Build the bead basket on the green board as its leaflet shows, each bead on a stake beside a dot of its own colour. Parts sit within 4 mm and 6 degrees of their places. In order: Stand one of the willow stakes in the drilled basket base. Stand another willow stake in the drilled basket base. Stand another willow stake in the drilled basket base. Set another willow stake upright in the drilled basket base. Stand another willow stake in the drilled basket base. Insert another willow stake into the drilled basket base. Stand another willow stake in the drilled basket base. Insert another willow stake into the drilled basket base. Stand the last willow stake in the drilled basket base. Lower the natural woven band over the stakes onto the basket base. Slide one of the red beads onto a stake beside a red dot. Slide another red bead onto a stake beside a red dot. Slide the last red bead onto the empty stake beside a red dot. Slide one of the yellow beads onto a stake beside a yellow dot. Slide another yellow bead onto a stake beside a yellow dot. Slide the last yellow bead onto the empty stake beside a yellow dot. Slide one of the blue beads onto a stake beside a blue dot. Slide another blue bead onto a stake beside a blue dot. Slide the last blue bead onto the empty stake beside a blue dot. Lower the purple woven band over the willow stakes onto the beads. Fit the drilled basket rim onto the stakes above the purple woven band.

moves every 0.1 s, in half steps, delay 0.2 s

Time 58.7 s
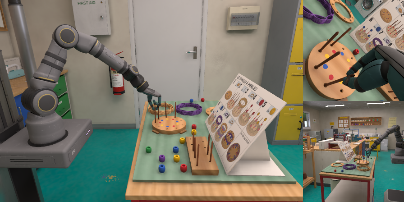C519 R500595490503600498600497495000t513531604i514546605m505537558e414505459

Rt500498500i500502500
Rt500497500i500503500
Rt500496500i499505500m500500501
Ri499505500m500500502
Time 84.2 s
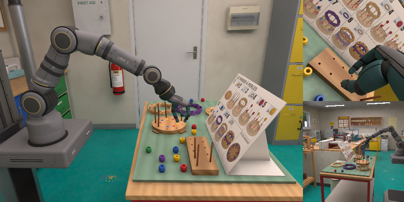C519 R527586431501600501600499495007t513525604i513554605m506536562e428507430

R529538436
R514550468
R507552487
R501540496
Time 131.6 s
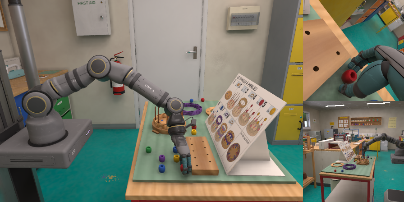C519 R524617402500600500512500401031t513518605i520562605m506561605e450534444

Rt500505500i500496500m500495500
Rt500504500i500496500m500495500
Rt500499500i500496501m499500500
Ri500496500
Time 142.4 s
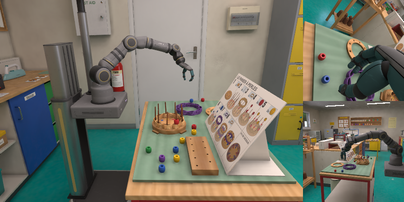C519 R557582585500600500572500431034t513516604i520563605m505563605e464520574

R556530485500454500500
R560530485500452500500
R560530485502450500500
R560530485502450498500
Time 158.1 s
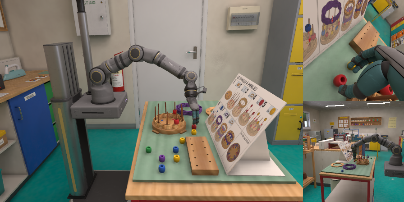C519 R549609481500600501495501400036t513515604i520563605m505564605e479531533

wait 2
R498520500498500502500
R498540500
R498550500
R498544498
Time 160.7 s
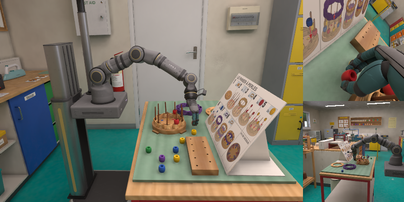C519 R548609481500600500495500400018t513523604i520553605m505554605e479531533

R475390505500472500500e441422501
R464428507500460502500
R458464508500452502500
R455484510500450502500
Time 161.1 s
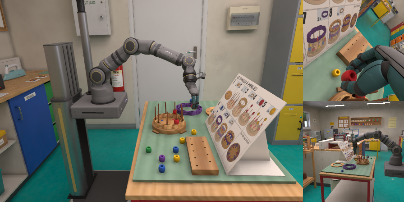C519 R547588481500600500502500400018t513523604i520553605m505554605e472520534

R455494512502448500500
R453498509502448500500
R453498509502448500500
R453498509500448500500
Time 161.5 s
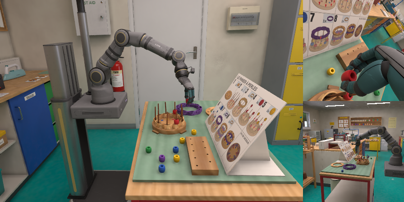C519 R540583483500600499529499404018t513523604i520553605m505554605e461509535

R453498509500450500500
R454496507500450500500
R454496507500450500500
R456498508500448500500
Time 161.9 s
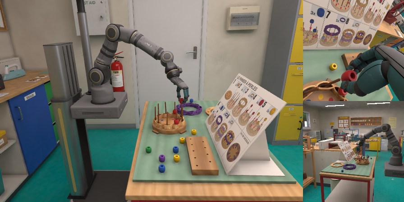C519 R532583485500600499555499417018t513523604i520553605m505554605e451503534

R453498509502448500500
R455498510502448502500
R453498509502448502500
R456498508500448502500
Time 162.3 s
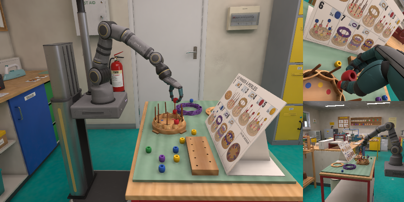C519 R525583486500600499576499436018t513523604i520553605m505554605e441499533

R456498508500448500500
R456498508500448500500
R455498510500446500500
R455496510500446500500
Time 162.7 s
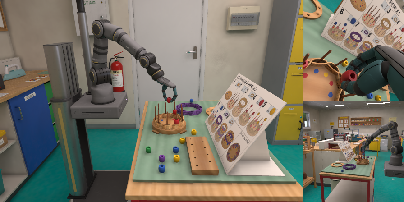C519 R517582488499600499591500460018t513523604i520553605m505554605e434498532

R455496510500446500500
R456498508502448500500
R456498508502448500500
R458500508502448500500
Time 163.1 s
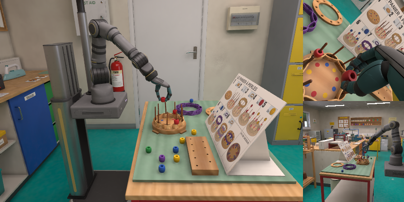C519 R510582489500600499599500488018t513523604i520553605m505554605e430497533

R462498509500456500500
R470500506500464500500
R481500504500478500500
R491500502
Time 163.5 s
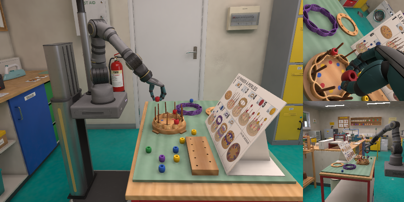C519 R503582491500600500599500516018t513523604i520553605m505554605e429497532

hold
hold
hold
R501516494
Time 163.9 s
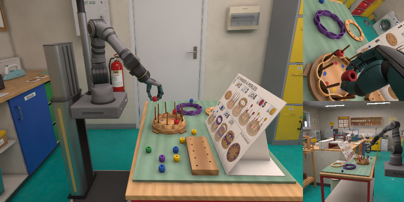C519 R500582491500600500597500526018t513523604i520553605m505554605e429497532

R502532488
R502540488
R502538492
R500532498
R500532500
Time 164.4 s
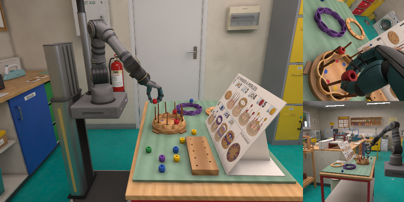C519 R500585490500600500597500526018t513523604i520553605m505554605e430498529

R500546502e502508468
R501560504
R501572506
R501574506
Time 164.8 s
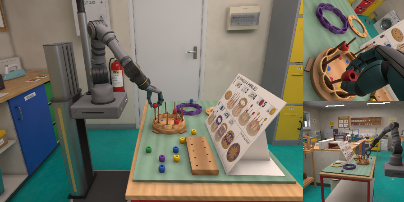C519 R500591490500600500597500526018t513523604i520553605m505554605e430499525

R499560504
R500542502
R500522500
hold
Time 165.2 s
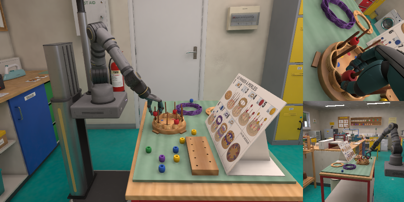C519 R500602491500600500597500526018t513523604i520553605m505554605e432502517

hold
hold
Rt499506499i500498500m500497499
Rt500502500i500499500m500499500
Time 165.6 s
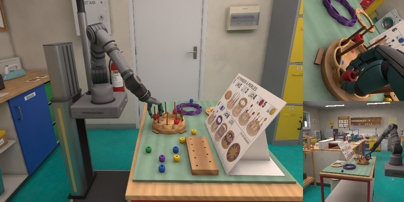C519 R500605491500600500597500526018t513523604i520553605m505554605e432503515

Rt500499500i500501500m500501500
Ri500501500m500501500
Rt500498500i500502500m500502500
Rt500498500i500503500m500503500
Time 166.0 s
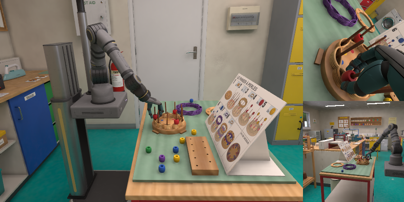C519 R500605491500600500597500526020t512522605i520554606m505554606e432503515

Rt500494500i500507500m500507500
Ri500507500
Rt500497500
hold
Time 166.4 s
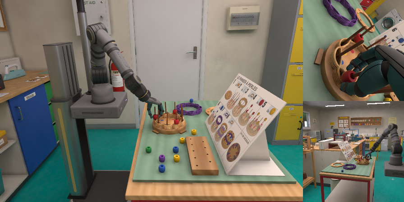C519 R500605491500600500597500526026t512519605i520557606m505558606e432503515

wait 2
R502496500
R502472500
R502440500
R502402500
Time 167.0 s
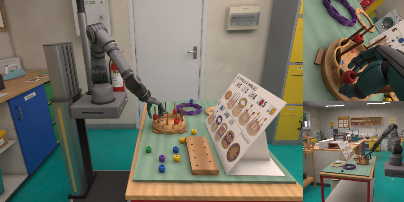C519 R500605491500600500597500526034t512516605i520562606m505562606e432503515

R503380494500502500500t500499500i500501500m500501500
R509394465500514502500
R518426430502528502500
R527472395502540500500
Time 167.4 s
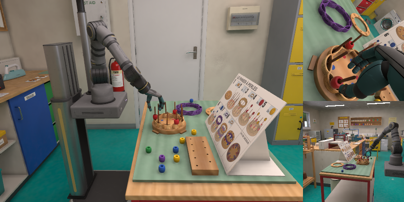C519 R500593491500600499597500525034t512516605i520563606m505562606e430499524

R534506376502546500500
R536528368500550500500
R536536367498552500500
R534540366498554500500
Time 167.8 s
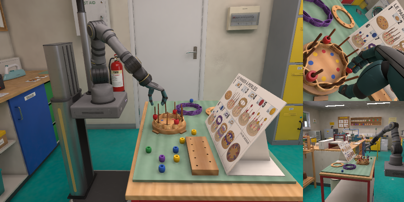C519 R504584477499600500600501508035t512515605i520563606m505563606e431499522

R534540366498552500500
R536540367498552500500
R536538367498552500500
R536538367496552499500
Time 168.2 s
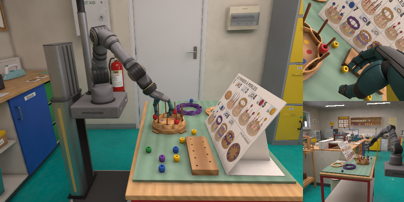C519 R509590456499600501598501479035t512515605i520563606m505563606e438507510

R536540367496552499500
R536546368496552499500
R534552378498550500500
R526562409498538500500
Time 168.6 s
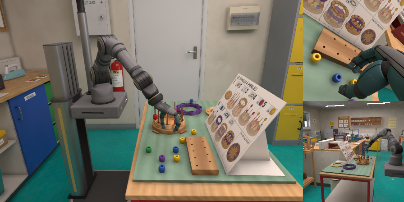C519 R515596434499600501588501452035t512515605i520563606m505563606e448518502

R517566442
R509552473496510499500
hold
hold
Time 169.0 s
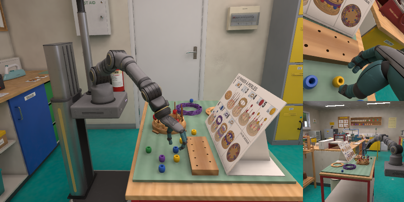C519 R519605418499600501575501433035t512515605i520563606m505563606e457534496

hold
hold
hold
R498520500500500498500
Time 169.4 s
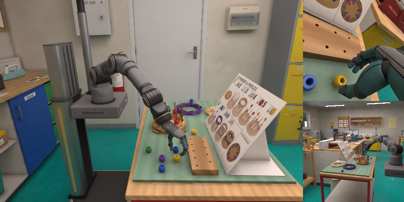C519 R519609416499600500574500432035t512515605i520563606m505563606e458537495

R496538497
R496550497
R498542498
R500526502
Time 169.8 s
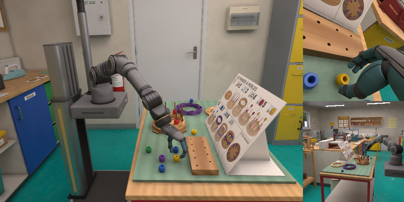C519 R519612416500600500573500432035t512515605i520563606m505563606e458538494

R500512502
hold
Rt501504500i500496500m500496500
R502500500t501506500i500494500m500494500
